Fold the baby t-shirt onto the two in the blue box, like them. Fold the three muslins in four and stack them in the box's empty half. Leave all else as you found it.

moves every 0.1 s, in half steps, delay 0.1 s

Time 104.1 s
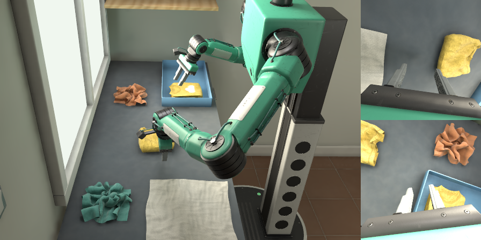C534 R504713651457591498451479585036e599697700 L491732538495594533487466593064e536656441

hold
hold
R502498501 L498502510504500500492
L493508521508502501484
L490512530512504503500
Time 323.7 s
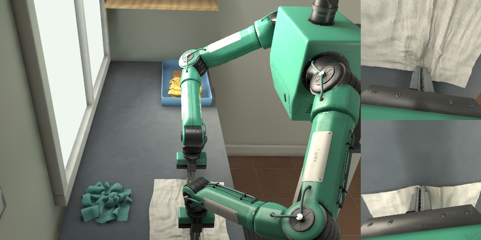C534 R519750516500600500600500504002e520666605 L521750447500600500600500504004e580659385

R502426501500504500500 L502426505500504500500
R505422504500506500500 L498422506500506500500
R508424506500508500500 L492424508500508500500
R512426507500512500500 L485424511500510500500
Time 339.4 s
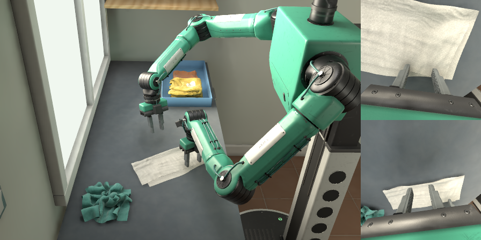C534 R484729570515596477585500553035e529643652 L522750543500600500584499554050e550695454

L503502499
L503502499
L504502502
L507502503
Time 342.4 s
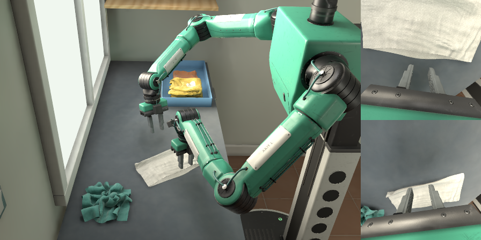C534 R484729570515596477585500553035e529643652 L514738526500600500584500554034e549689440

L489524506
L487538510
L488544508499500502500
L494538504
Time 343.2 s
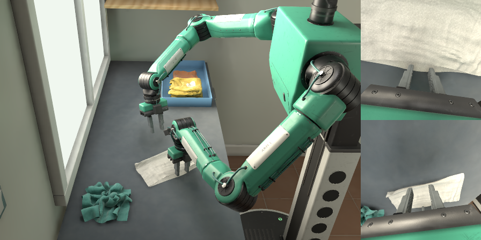C534 R484729570515596477585500553035e529643652 L510750528500600500584500554034e550691444

L501498498
L501502498
L501504498
L503504499
L503504499
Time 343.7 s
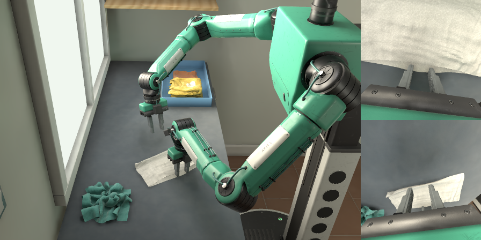C534 R484729570515596477585500553035e529643652 L510750528500600500584500554034e550692444

L503504499
L503506499
hold
hold
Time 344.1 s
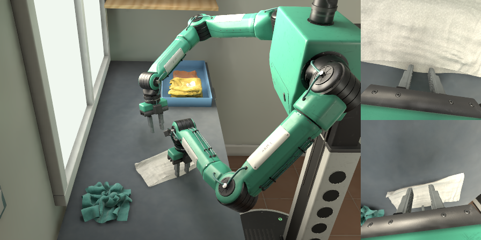C534 R484729570515596477585500553035e529643652 L510751528500600500584500554034e550692444

hold
L503504499
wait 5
L503506499500500500495
hold
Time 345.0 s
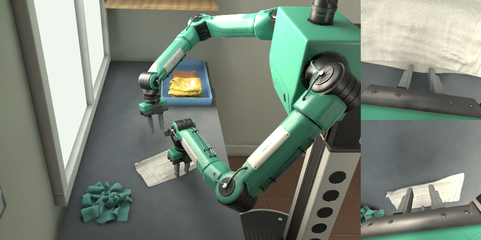C534 R484729570515596477585500553035e529643652 L510751528500600500584500554033e550692444

hold
L501504498
L501506498500500500496
hold
hold
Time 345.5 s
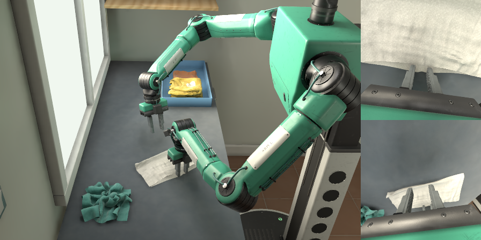C534 R484729570515596477585500553035e529643652 L510751528500600500585500553026e550692444

hold
L503504499500500500495
hold
hold
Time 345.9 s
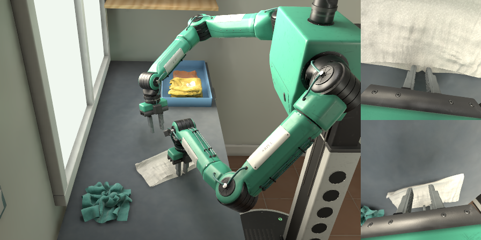C534 R484729570515596477585500553035e529643652 L510751528500600500584500553022e550692444

L502506496
L502506496500500500495
hold
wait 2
L503506499498500499495
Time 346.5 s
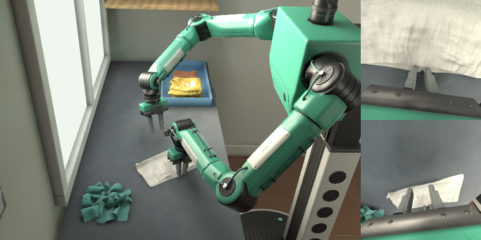C534 R484729570515596477585500553035e529643652 L510751528500600501585500553018e550692444

hold
hold
hold
L502504496500500500496
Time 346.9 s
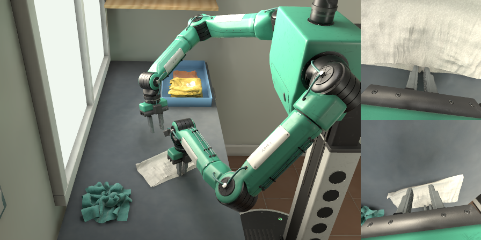C534 R484729570515596477585500553035e529643652 L510751528500600500584500553013e550692444

hold
L503506497
hold
L503506497500500500497
hold
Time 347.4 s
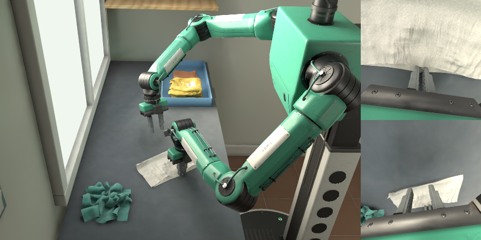C534 R484729570515596477585500553035e529643652 L510751528500600500585500553003e550692444

L502506496500500500504
hold
L502506496500500500495
hold
hold
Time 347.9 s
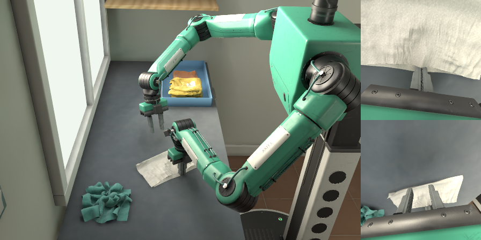C534 R484729570515596477585500553035e529643652 L510751528500600501585500553002e550692444

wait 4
L502504496
hold
hold
R507506488502500501500 L502500496499500502500
R514514476505500504500 L502496496503500503500
R521520465508498506500 L501494498510500508500
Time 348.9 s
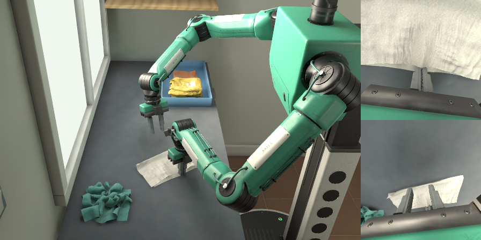C534 R485730568514596478585500553035e529643651 L510751528499600501585500553002e550692444

R524522462508500506500 L501492498517500511500
R523522466508500506500 L503494499522500514500
R518520473507500505500 L503496499524500514500
R514516476505500504500 L503498499524500514500
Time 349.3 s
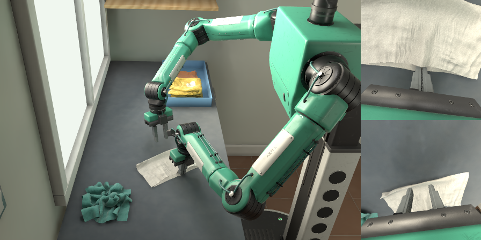C534 R489736561510598484584500554035e526645646 L510750528491599514585501553002e554693438

R512516481507500503500 L501498498524500516500
R511518483507500505500 L503498499525500517500
R512520481508500506500 L504498500524500514500
R515530480512500507500 L502498501520500510500
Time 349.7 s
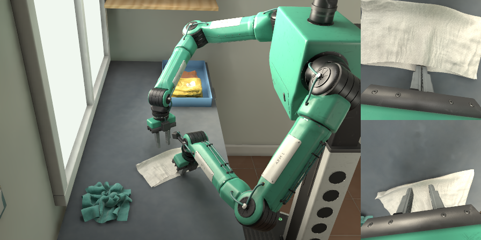C534 R491740557507599488584500554035e524647642 L510750528479593531584501554002e563694429

R515538480513500510500 L500498500514500508500
R511538485513500510500
R508530492511500509500
R503516497
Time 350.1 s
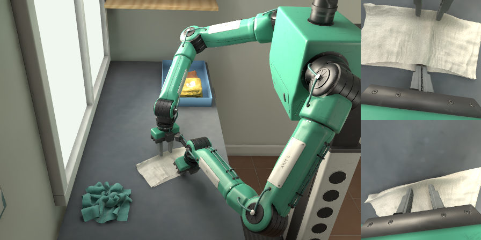C534 R494748553501600498584500554035e521651634 L510749528475589539584500554002e567695425

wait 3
R503498499
hold
R503500499
R502502501
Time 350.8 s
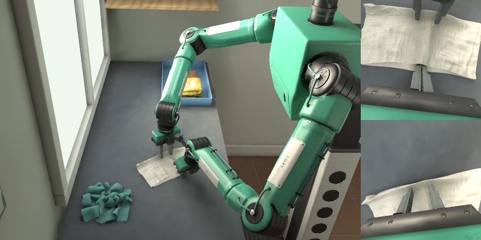C534 R494749553499600499584501554035e521652632 L510749528475589539584500554002e567695425

R502506501
R502506501
R502506501
R502506501
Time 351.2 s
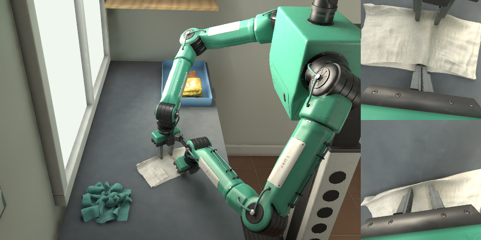C534 R494750553499600499584501554035e521653632 L510749528475589539584500554002e567695425

R503506499
R504508500500500500497
R504508502501500498509
R502506501
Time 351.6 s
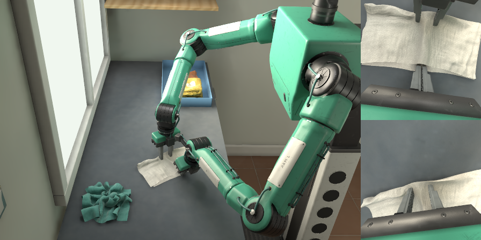C534 R494751553499600500584501554033e521653632 L510749528475589539584501554002e567695425

R502506501500500500500
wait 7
R504504502500500500495
hold
R502506501
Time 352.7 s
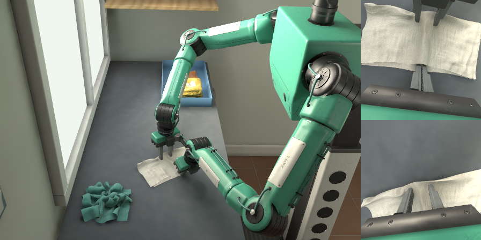C534 R494751553500600500584501554030e521653631 L510749528475589539584500554002e567695425

hold
R504506502500500500496
hold
hold
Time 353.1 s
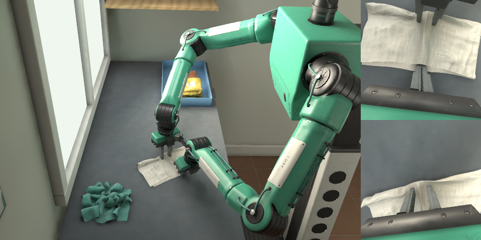C534 R494751553499600500584501554026e521653631 L510749528475589539584500554002e567695425

hold
R504506502500500500495
hold
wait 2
R502506501500500500495
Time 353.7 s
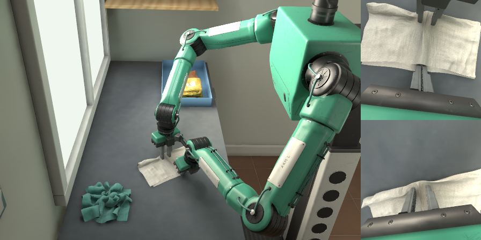C534 R494751553499600500584501554022e521653632 L510749528475589539584500554002e567695425

hold
hold
hold
R504506502500500500495
hold
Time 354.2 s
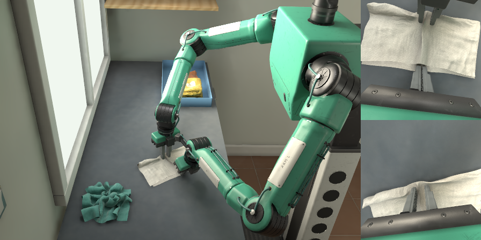C534 R494751553499600500584501554017e521653631 L510749528475589539584501554002e567695425

hold
hold
R504504502500500500496
R504506502
hold
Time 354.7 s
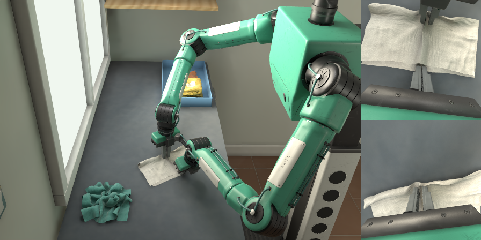C534 R494751553499600500584501554009e521653632 L510749528475589539584500554002e567695425

hold
R504506502500500500497
hold
R504506502501500498504
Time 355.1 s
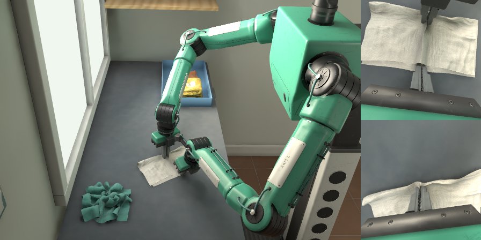C534 R494751553499600499584501554003e521653632 L510749528475589539584500554002e567695425

hold
R504506502500500500495
hold
hold
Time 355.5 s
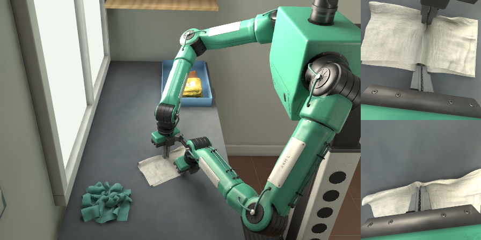C534 R494751553499600499584501554002e521653631 L510749528475589539584500554002e567695425

hold
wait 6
R504490502499500497500 L502488501496498498500
R504472502497498497500 L500476500492498494500
R502452501492498494500 L500460500487498490500
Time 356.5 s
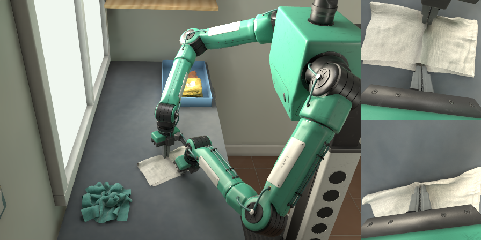C534 R494749553500600499584500554002e521653632 L510748528476590537584501554002e567695425

R502442501490500492500 L503452499483498489500
R502440501487500490500 L502446501479500487500
R502442501485500489500 L502442501478500486500
R501442503488500493500 L501442498483500489500
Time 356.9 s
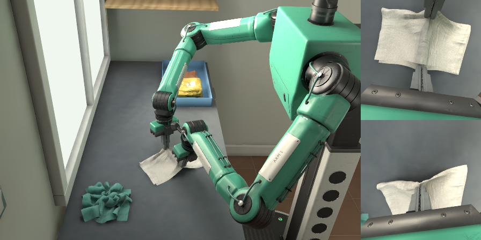C534 R494738553507599491584500555002e522648638 L510738528484596524584500555002e559692429

R502442501492500494500 L503442499489500491500
R504442500 L504442500
R506440500498502499500 L506440502496502498500
R511440505498502499500 L509442504
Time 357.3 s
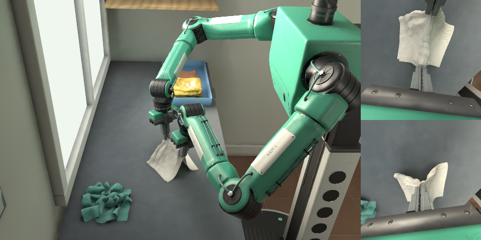C534 R494725553510598485584500555002e523643643 L511725528489598517584500555002e551688433

R516444509498502499500 L513442505498502499500e475480507
R521448513497502501500 L521448511497502503500
R530454517496502505500 L530454517498500506500
R538466522495500507500 L538466522498498506500
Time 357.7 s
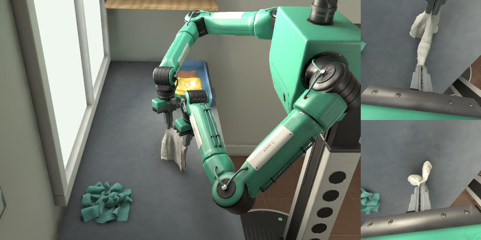C534 R498714556509598483585501553002e525638648 L514713530488598515585502553002e546684435

R543478527497500507500e526484541 L544478525495500507500
R547490528498500506500e527486539 L547490528495500507500
R547496528497500503500 L547496528498500506500
R539498521 L540498523
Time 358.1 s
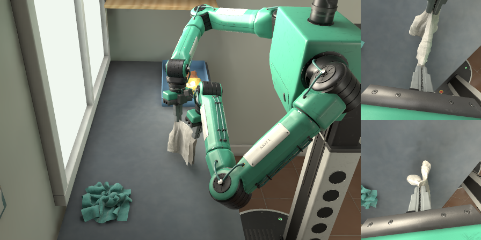C534 R507710562504598480585507553002e531634658 L523710535483598512584507554002e544686441

R531498515499500502500 L530498517499500502500
R517498507 L517500507
L506500500
R503500499
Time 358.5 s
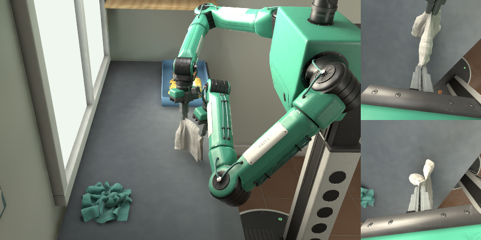C534 R512710565503598479584509553002e536634663 L528709539482598512584509554002e545688445

hold
hold
hold
hold
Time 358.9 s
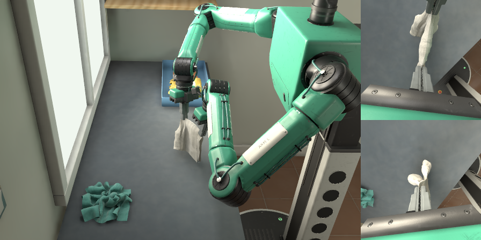C534 R512710565503598479584508553002e536634663 L528710539482598512584509554002e545688445

hold
hold
hold
hold
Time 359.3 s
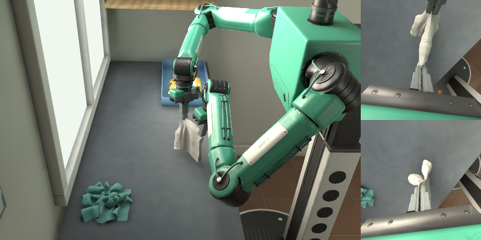C534 R512710565503598479585508553002e536634663 L528710539482598512584509554002e545688445

hold
hold
hold
hold
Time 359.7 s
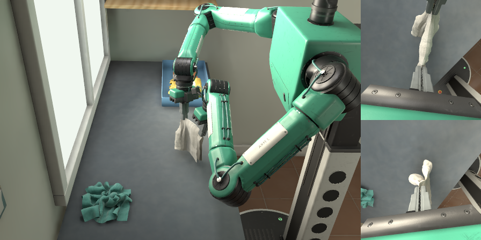C534 R512710565503598479585508553002e536634663 L528710539482598512584509554002e545688445

hold
hold
hold
hold
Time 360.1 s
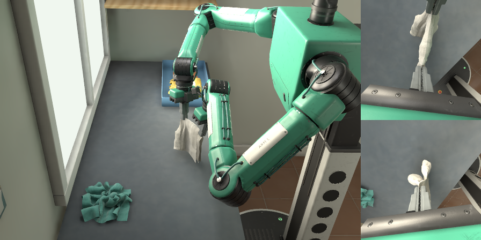C534 R512710565503598479584508553002e536634663 L528710539482598512584509554002e545688445

hold
hold
hold
hold
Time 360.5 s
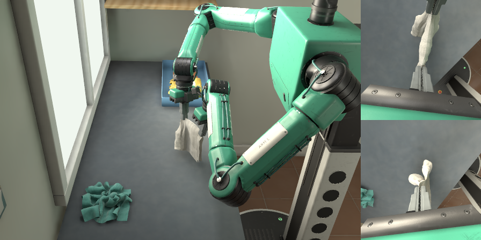C534 R512710565503598479584508553002e536634663 L528710539482598512584509554002e545688445

hold
hold
hold
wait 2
R494508493 L494508493
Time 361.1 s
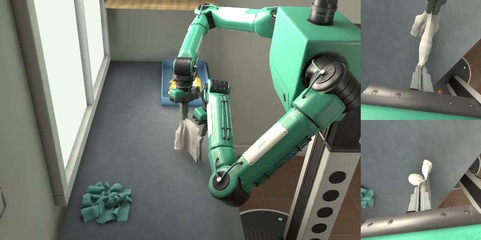C534 R512710565503598479584508553002e536634663 L528710539482598512584509554002e545688445

R486518488500502500500 L486518488
R476526479 L477526482501498498500
R469526476 L471528477
R465524475503500497500 L463526474502500496500
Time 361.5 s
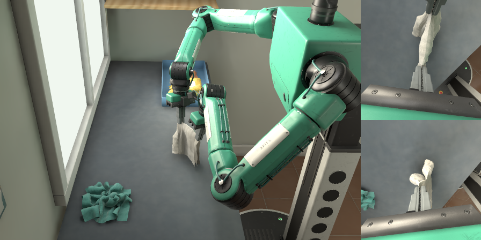C534 R508714562504598479585508552002e533636660 L524714536483598512584508554002e546688443

R463520474504500495500 L461520473502502494500
R461518473504498495500 L461516473504500495500
R461516473 L461516473503500497500
R461514473502500496500 L461516473503500497500
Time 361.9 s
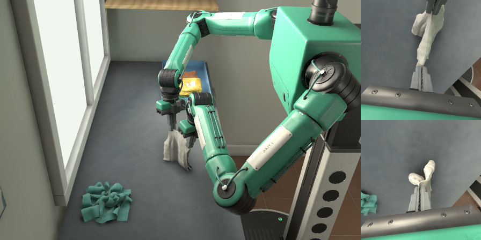C534 R499719556507598482585503553002e527639651 L515719530487598514584504554002e547686437

R461514475502500496500 L461516473503500497500
R461518475503500497500 L463518474502500494500
R462520476504500495500 L463520474502502494500
R462522476504500495500 L465522475504502495500
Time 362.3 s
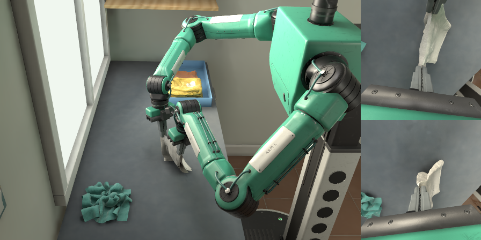C534 R490723551511598484585500553002e522642642 L507723525490598516584500554002e548685432

R464522476504500495500 L465524475504500495500
R466526477504498495500 L466526477504500495500
R468528478504498495500 L466528477504500495500
R468530478504500495500 L468530478505500493500
